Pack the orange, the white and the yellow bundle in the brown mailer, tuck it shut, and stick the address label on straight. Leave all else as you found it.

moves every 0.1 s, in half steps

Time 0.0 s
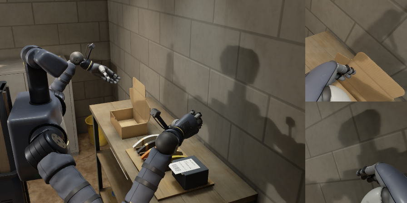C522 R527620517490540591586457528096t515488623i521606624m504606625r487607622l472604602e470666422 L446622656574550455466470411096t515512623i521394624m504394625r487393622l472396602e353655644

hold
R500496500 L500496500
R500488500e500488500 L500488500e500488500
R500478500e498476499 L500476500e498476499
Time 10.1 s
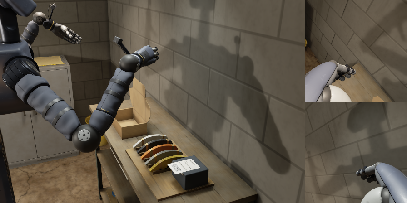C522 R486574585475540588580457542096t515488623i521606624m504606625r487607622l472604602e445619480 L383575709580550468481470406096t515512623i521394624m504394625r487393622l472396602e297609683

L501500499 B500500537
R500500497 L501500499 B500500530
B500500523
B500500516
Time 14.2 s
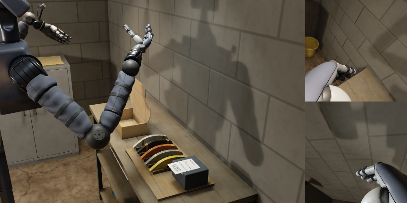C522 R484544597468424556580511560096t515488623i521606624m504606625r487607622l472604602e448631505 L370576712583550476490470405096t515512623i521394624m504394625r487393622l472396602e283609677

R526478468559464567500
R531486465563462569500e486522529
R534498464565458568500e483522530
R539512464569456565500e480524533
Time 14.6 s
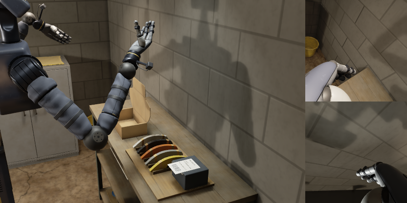C522 R492540588506401509552511585096t515488623i521606624m504606625r487607622l472604602e445636512 L370576712583550476490470405096t515512623i521394624m504394625r487393622l472396602e283609677

R537522463574454563500e477524536
R539534464577454560500e477524536
R537544468580454557500e477522536
R533554472584454554500e475520535
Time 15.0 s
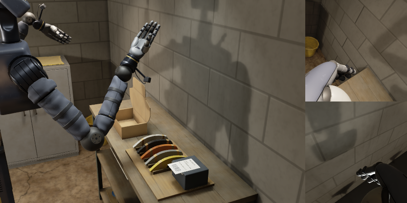C522 R502547579552422466522474594096t515488623i521606624m504606625r487607622l472604602e440641519 L370576712583550476490470405096t515512623i521394624m504394625r487393622l472396602e283609677

R529562477585456550500e472520536
R523570481587460546500e472520536
R517574485590464543500e472518536
R510578491593468538500e470516535
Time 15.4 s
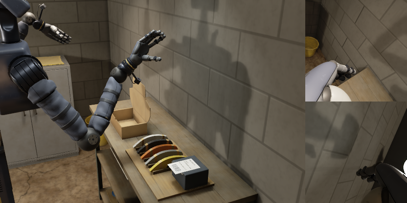C522 R509564574585476453515426565096t515488623i521606624m504606625r487607622l472604602e434645527 L370576712583550476490470405096t515512623i521394624m504394625r487393622l472396602e283609677

R505580498591472535500e469514535
R499582502590478533500e471512534
R495584502589484530500e472512532
R493586506587490529500e473510530
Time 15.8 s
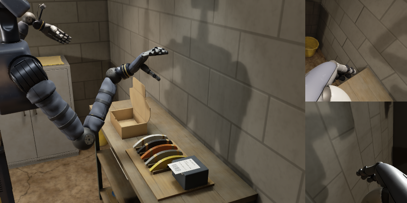C522 R509585574592526470529405508096t515488623i521606624m504606625r487607622l472604602e427648533 L370576712583550476490470405096t515512623i521394624m504394625r487393622l472396602e283609677

R492586510582496527500e474508526
R489588511576500527500e475508520
R487594510570504529500e477508514
R488596508564510528500e481506509
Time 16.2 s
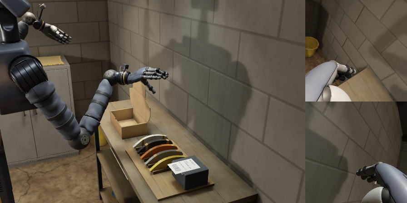C522 R507605578584555495548423457096t515488623i521606624m504606625r487607622l472604602e422650537 L370576712583550476490470405096t515512623i521394624m504394625r487393622l472396602e283609677

R489598506556514527500e482506506
R490600504550516527500e485506500
R489600500543516526500e488506493
R489602495536518528500e491506490
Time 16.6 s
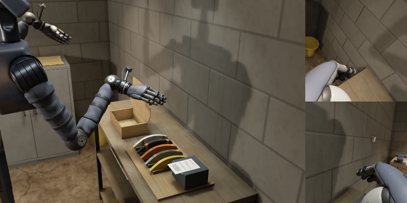C522 R504625579573568509553453430096t515488623i521606624m504606625r487607622l472604602e418652537 L370576712583550476490470405096t515512623i521394624m504394625r487393622l472396602e283609677

R487598490528520527500e492506488
R486592488522520524500e495506487
R486584486519520523500e496504483
R485574483516518519500e498504484
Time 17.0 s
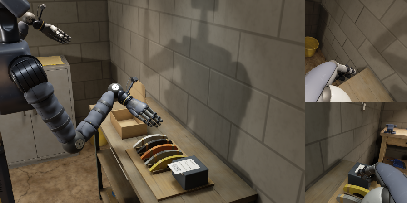C522 R500649577560579515546481414096t515488623i521606624m504606625r487607622l472604602e417653534 L370576712583550476490470405096t515512623i521394624m504394625r487393622l472396602e283609677

R485562483510516517500e497504486
R487552484507514514500e497504490
R490540487506510511500e499502493
R493528491503508508500e499500493
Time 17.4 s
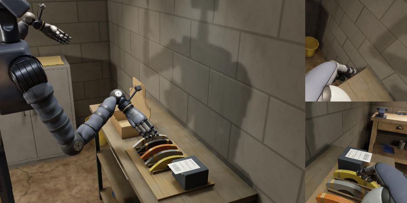C522 R497661574553584514539491408096t515488623i521606624m504606625r487607622l472604602e416654531 L370576712583550476490470405096t515512623i521394624m504394625r487393622l472396602e283609677

R496514494502504505500e502500496
R499504497
R500500500500500500500
hold
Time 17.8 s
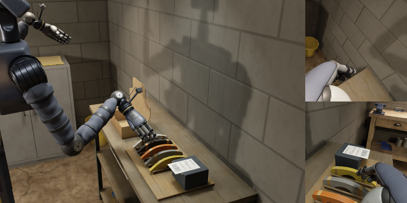C522 R496663573551585514537493407096t515488623i521606624m504606625r487607622l472604602e416654531 L370576712583550476490470405096t515512623i521394624m504394625r487393622l472396602e283609677

hold
Rt500504501i500496501m500496500r500496500l500497502 L513514499504506500500t500496501i500504501m500504500r500504500l500503502
Rt500512501i500488501m500488500r500488500l500491505 L527530498510514497500t500489501i500512501m500512500r500512500l500509505
Ri500486501m500488500r500488500 L539548499514522497500t500489501i500514501m500512500r500512500
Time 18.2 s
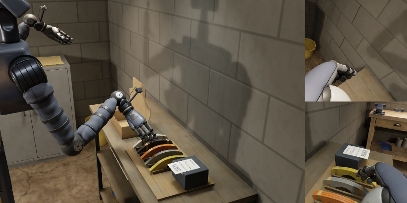C522 R496663573552585514537493407092t515493624i521600626m504601625r488601622l472601604e416654531 L373579712582550473485474405092t515507624i521400626m504399625r488399622l472399604e283611676

Rt500512500i500489500m500488500r500488500l501491504 L548558500517528496500t500488500i500511500m500512500r500512500l501509504
Rt500512500i500489500m500488500r500488500l501490503 L550560499519530497500t500488500i500511500m500512500r500512500l501510503
Rt500513500i500489500m500488500r500488500l500490502 L553562498521530496500t500488500i500511500m500512500r500512500l500510502
Rt500513500i500489500m500488500r500488500l500488501 L553562498521530496500t500488500i500511500m500512500r500512500l500512501
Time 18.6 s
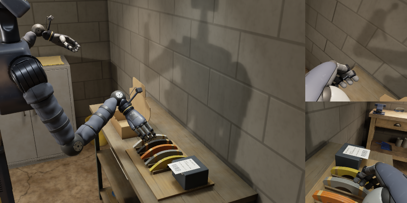C522 R496662573552585514537493407060t515509624i521583626m504585625r488585622l473587609e416654531 L383592711576553463463488408061t515491624i521417626m504415625r488415622l473413609e284616674

Rt500511500i500488500m500488500r500488500l500488500 L553562498519528495500t500489500i500512500m500512500r500512500l500512500
Rt500510500i500488500m500488500r500488500l500489500 L553560498519528495500t500490500i500512500m500512500r500512500l500511500e510502506
Rt500509500i500494500m500495500r500495500l500496500 L553562498519530497500t500491500i500506500m500505500r500505500l500509500
Rt500502500i500496500m500495500r500496500l500496500 L553562498520530498500t500492500i500505500m500505500r500505500l500504500
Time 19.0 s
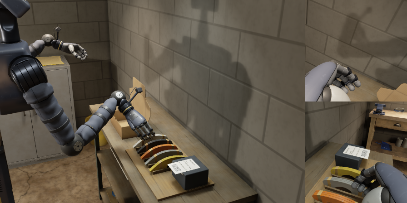C522 R496663573552585514537493407033t515522624i521570626m504571625r488571622l472574609e416654531 L395606710568557454443502418034t515479625i521430626m504429625r488429622l472427609e287617675

Rt500503500l500497500 L555560499521528496500t500497500m500504500l500503500
Rt500503499i500496499r500498500 L555560499519528495500m500501500r500503500
Rt500502500i500499500 L555560499519530497500t500493498i500505499m500503499
L553560498520530498500t500499500i500500499m500501500
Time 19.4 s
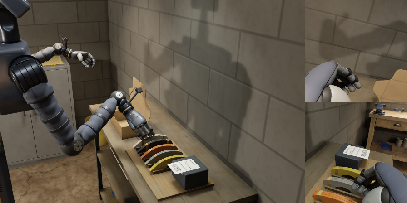C522 R496662573552585514537493407027t515526624i521567625m504568625r488569622l472571609e416654531 L406619710559562448426514434026t515474624i521434626m504432625r488432622l472430609e295618679

Ri500501500 L553560498521530496500i500499500
L554562496519530495500
L555562497519528495500
L553560498519528497500
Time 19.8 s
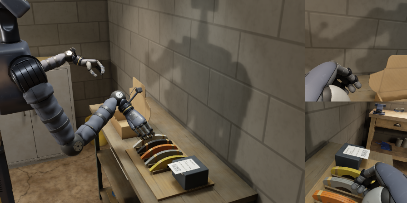C522 R496663573552585514537493407028t515525624i521568625m504568625r488569622l472571609e416654531 L417633709549568445414525455026t515474624i521433625m504433625r488432622l472430609e309624682

L549556496519528497500
L541544495517522496500
L529530497512516498500
L513516499507508499500
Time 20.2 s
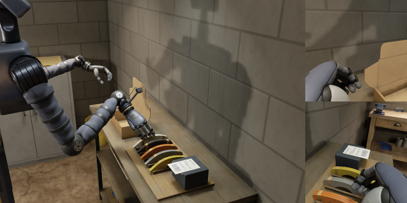C522 R497663573551585514537493407028t515525624i521568625m504568625r488569622l472571609e416654531 L426643708540573445409531474026t515474624i521433626m504433625r488432622l472430609e323628682

hold
hold
L500498500
R503502499
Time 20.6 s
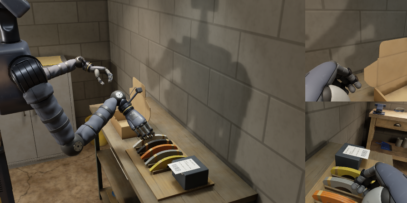C522 R496662573552585514537493407028t515525624i521568625m504568625r488569622l472571609e416654531 L426644708540574446409532475026t515474624i521433626m504433625r488432622l472430609e324629682

R509516493
R520532489500498500500
R528550490
R535558495500498500500
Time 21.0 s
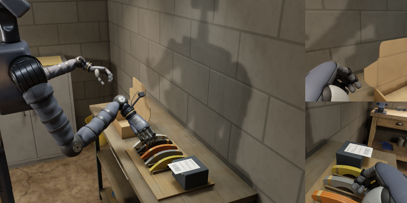C522 R500669571551585514538493408028t515525624i521568625m504568625r488569622l472571609e416654529 L427644708540574446409532475026t515474624i521433626m504433625r488432622l472430609e324629682

R532554500
R528544505t500505500i500496500m500496500r500495500l500496500e513494501
R523536507m500495500l500495500e521490496
R517530505t500505500i500495500m500495500r500495500l500495500e525490491
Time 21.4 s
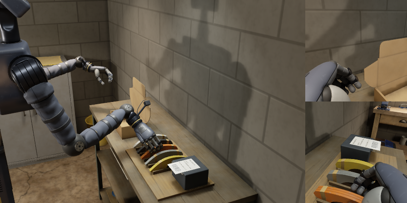C522 R507679572551585514538493408022t515529624i521565625m504565625r488565622l472568609e419653529 L427644708540574446409532475026t515474624i521433626m504433625r488432622l472430609e324628682

R510518502t500505500i500495500m500495500r500495500l500494500e516494492
Rt500504500i500495500m500495500r500495500l500494500
Rt500504500i500495500m500495500r500494500l500494500
Rt500501500i500499500m500499500r500494500l500495500
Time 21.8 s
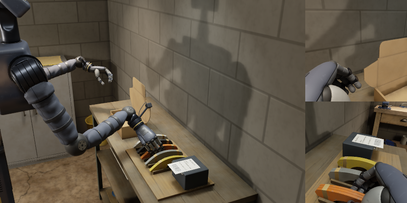C522 R508682572551585515538493408013t515532625i521560626m504560626r488559622l472561609e421652528 L427644708540574446409532475026t515474624i521433626m504433625r488432622l472430609e324628682

Rt501509497i500496498m500499498
Rt502518494i500493497m500497498r500497499
R500496500t502523491i499490496m500495497r500496498
R497476501t502521492m500495498r501495498l501498499
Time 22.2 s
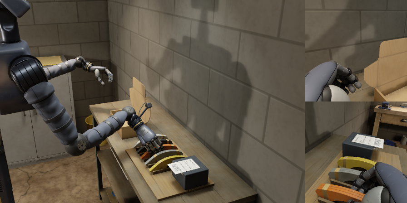C522 R508682572551585515538493408010t516534624i521559625m504559625r487558622l472558610e421652528 L427644708540574446409532475026t515474624i521433626m504433625r488432622l472430609e324628682

R496452500501496498500m500494498l501497499
R486432498501488498500
R471426497499480497500i500489496r500496498l500499500
R459434505498470495500t500520493i500488496e491504453
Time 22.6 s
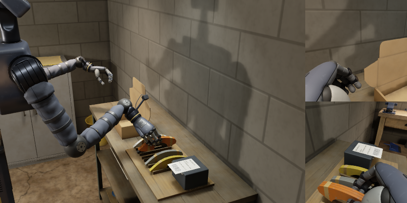C522 R505669572551584519546492412009t517535624i520560625m504558625r488556622l473556609e421653524 L427644708540574446409532475026t515474624i521433626m504433625r488432622l472430609e324628682

R454450518497464492500e489504452
R452470532497462492500e487506462
R453484546497462492500e487506473
R452492554497462492500e489502478
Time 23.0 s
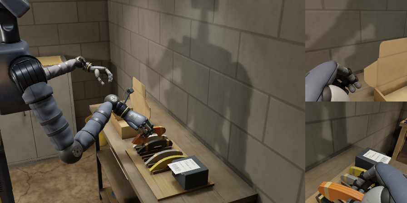C522 R494661579548582531568487428009t517535624i521560625m504558625r487556621l472556609e418654516 L427644708540574446409532475026t515474624i521433626m504433625r488432622l472430609e324629682

R451496556497464492500e491500481
R453496556497464492500t499520492m501496498r501499500l500499500e493500484
R453496556499462493500e497500486
R453496556499462493500e501500487
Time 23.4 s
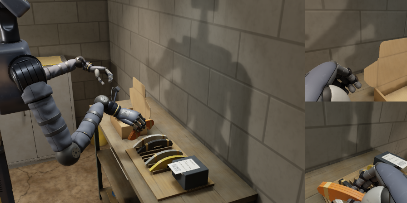C522 R484660592543580542584481450010t516535624i521560625m504559625r488557622l472555609e417654512 L427644708540574446409532475026t515474624i521433626m504433625r488432622l472430609e324628682

R457496558497462492500e506498492
R460496566496462494500t498519492r500497499l501500500e511496500
R462496571496462494500e513494510
R467500580499462493500e518494518
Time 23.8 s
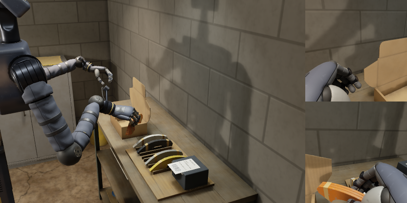C522 R474660607534580550594475476010t516535624i521560625m504559625r488557622l473556609e419653513 L427644708540574446409532475026t515474624i521433626m504433625r488432622l472430609e324628682

R471500586499462493500e524494527
R476500590497462492500e527490535
R478500595497462492500e530486543
R480502598499462493500e530484547
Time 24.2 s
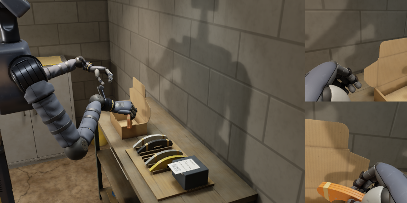C522 R468660627523579557595469504010t516535624i521560625m504559625r487557622l473556609e424651520 L427644708540574446409532475026t515474624i521433626m504433625r488432622l472430609e324628682

R481502598498462495500e532482550
R482502596496462494500e533478552
R482500592497464492500e532474554
R484498576498472495500e527476546
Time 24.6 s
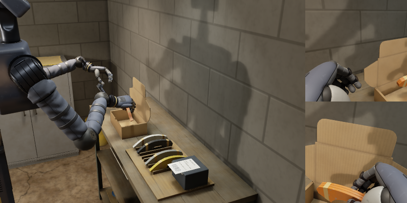C522 R464661648511580559588465531010t516535624i521560625m504559625r487557622l473556609e431646532 L427644708540574446409532475026t515474624i521433626m504433625r488432622l472430609e324628682

R491498555500480496500
R495498528501488498500
hold
Rt498519493m500496499l499499500
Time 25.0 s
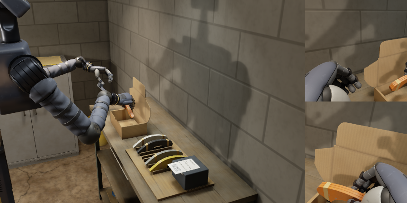C522 R462661656506580560584464540010t516535624i521560625m504559625r487557622l473556609e434644537 L427644708540574446409532475026t515474624i521433626m504433625r488432622l472430609e324628682

hold
R501502498
R504518500503500493500
R510538502507498483500
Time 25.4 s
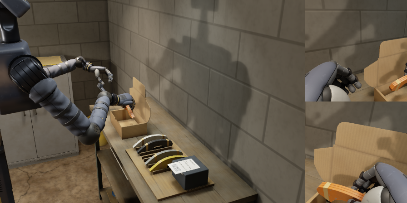C522 R463663655508579561584462539010t515534624i521560625m504558625r487557622l472555609e433645536 L427644708540574446409532475026t515474624i521433626m504433625r488432622l472430609e324628682

R512558503509498478500
R514570502511496474500
R509568499510496476500e449526503
R504558500508498481500t498515495i500491497m500497499l501500500e452520511
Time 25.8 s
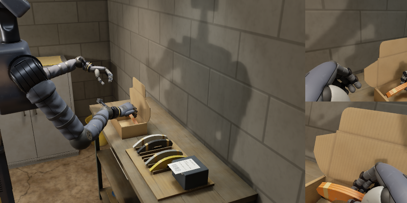C522 R466676656519572566574445538010t515534624i521560625m504558625r487556622l472555609e423650536 L427644708540574446409532475026t515474624i521433626m504433625r488432622l472430609e324628682

R502546501505500487500t499505498i500497499m500499499r500499500l501500500e455516516
R500538500504500491500t500499500i500501500m500501500r500501500l500501500e463512515
R498520499501500498500t500498500i500502500m500502500r500502500l499502500e482506506
R497504497496500509500t500498500i500504500m500504500r500504500l499504500e503500497
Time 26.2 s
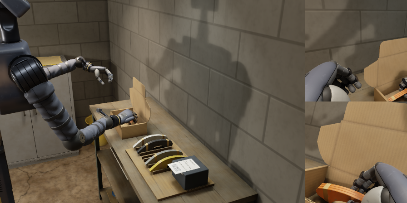C522 R466684656523569568571440537014t515532624i521561625m504559625r487557622l472557609e416652538 L427644708540574446409532475026t515474624i521433626m504433625r488432622l472430609e324628682

R494500498492500520500t500497500i500504500m500505500r500505500l500505500e525492493
R496506498489500528500t500489500i500512500m500512500r500514500l500514500
R498512499487500531500t500485500i500513500m500514500r501511500l500518500
R498516499486500533500t500486499r500509500l500513500
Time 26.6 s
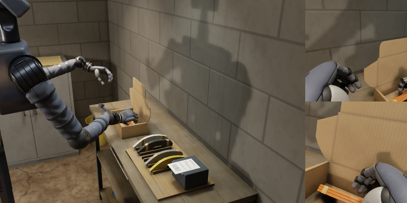C522 R465686656509577563581457541036t515521624i521572625m504571625r488570622l471571610e423650538 L427644708540574446409532475026t515474624i521433626m504433625r488432622l472430609e324628682

R498518499485500531500t500491499i500504500r500507499l501508499
R498516499486500529500
R501514498489500526500
R501512498492500520500t500501500r500501500l500501500
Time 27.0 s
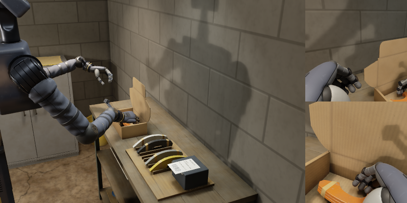C522 R464690656492583555588479544050t515512623i521576625m504576625r488577621l472579609e431645539 L427644708540574446409532475026t515474624i521433626m504433625r488432622l472430609e324628682

R491504496l500498500
R481500492498500504500t501509500i500497500m500499500r499500501l500494500e505500489
R484500491t501515499i500494499m500497499l500498500e502502490
Rt501518498i500492499m500496499r500498500l500498500
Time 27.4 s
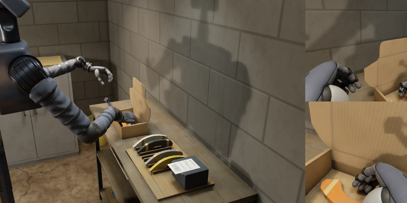C522 R461690655488583554588484544042t516518624i521573625m504575625r487579622l472576609e433644538 L427644708540574446409532475026t515474624i521433626m504433625r488432622l472430609e324628682

Rt500511499i500497500m500498500l500502500
Rt499505500i500498500m500497500l500498500
R502496501t499500500m500499500
R503474499t499498500i500501500r500499500l500498500
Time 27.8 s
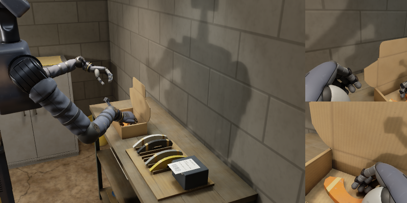C522 R461689655488584554588484544030t516526623i521569625m504572624r488577622l472576609e433644538 L426644708540574446409532475026t515474624i521433626m504433625r488432622l472430609e324628682

R502446494t499496501i500504501m500502501r500499500l500500501
R504418491500502500500t499494501i500505501r500499500l500502500
R504406484499506502500t499501501i500498501m500497501r500496500l500495500e528482484
R508424469501518503500t500502500i500498500m500499500r500493500e514494477
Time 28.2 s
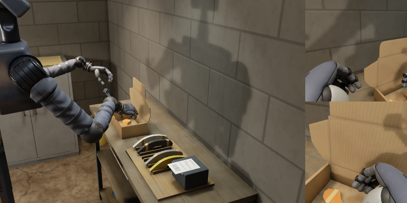C522 R462674652489584554589484542036t515522624i521572626m504573625r488575622l472575609e437641535 L427644708540574446409532475026t515474624i521433626m504433625r488432622l472430609e324628682

R511452453501530503500t501509499i500494499m500498500
R513476447499536502500t500502500i500497500m500499500
R513484447501538503500t500507498i500495499m500497499
R513490447501538503500t499498501i500501500m500498500
